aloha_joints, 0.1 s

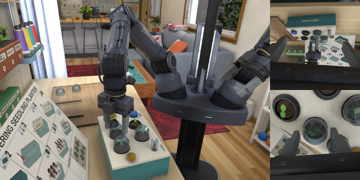R joints 15 39 23 79 -37 70 27, 546 -256 975, 0 0 -100, 16 99 0, 60. L joints -2 -3 8 118 23 47 -72, 386 87 1123, 28 -62 -73, 91 40 0, 110. Torso joints 527. Base. Camera 1045 -21 1364, -86 -29 -41, -33 94 2
[-0.042, -0.045, 0.138, 2.055, 0.396, 0.818, -1.255, 1.00, 0.265, 0.679, 0.394, 1.378, -0.640, 1.221, 0.467, 0.54, 0.527, 0.000, 0.000, 0.000]

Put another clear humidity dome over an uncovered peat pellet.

[-0.042, -0.045, 0.138, 2.056, 0.397, 0.819, -1.256, 1.00, 0.275, 0.611, 0.403, 1.375, -0.612, 1.272, 0.439, 0.58, 0.527, 0.000, 0.000, 0.000]
